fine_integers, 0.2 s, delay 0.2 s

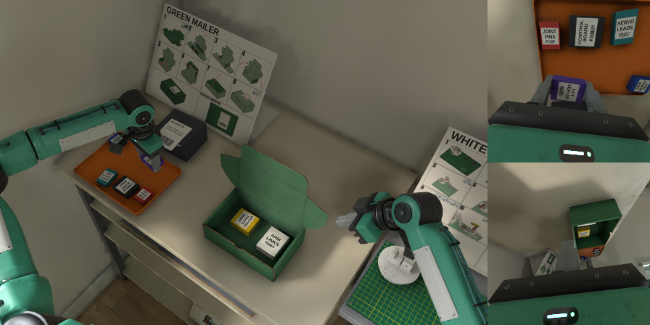R 665 -37 970, -1 62 -78, -100 0 0, 0. L 583 510 873, 0 1 -100, 16 99 1, 55. Base. Camera 81 -187 1896, 50 37 -78, 59 -81 0
66509,-3658,97029,-18365,18310,6487,0,58261,50960,87340,2449,31310,147,5505,0,0,0

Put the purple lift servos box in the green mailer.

66517,-3704,97024,-18360,18307,6482,0,58236,42962,92968,1487,31357,125,4513,-4,-14,-1
